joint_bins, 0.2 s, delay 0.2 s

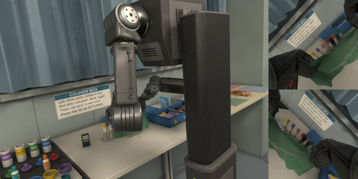R joints -14 18 -36 122 -22 -68 44, 359 -89 133, 9 0 -100, 100 0 9, 0, tips 15 37 101, 17 50 105, 3 49 104, -11 46 102, -23 47 92. L joints -17 16 -33 122 -23 -64 40, 359 93 131, 11 0 -99, -99 1 -11, 0, tips 15 -38 102, 19 -50 106, 4 -47 105, -11 -43 103, -23 -45 92. Torso joints 912. Base. Camera -464 632 473, 76 -63 -19, -65 -75 -10

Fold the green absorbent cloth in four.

128 128 128 131 128 127 128 1 128 128 128 128 128 128 128 128 128 128 128 128 128 128 128 128 128 128 132 128 126 127 0 128 128 128 128 128 128 128 128 128 128 128 128 128 128 128 128 128 128 128
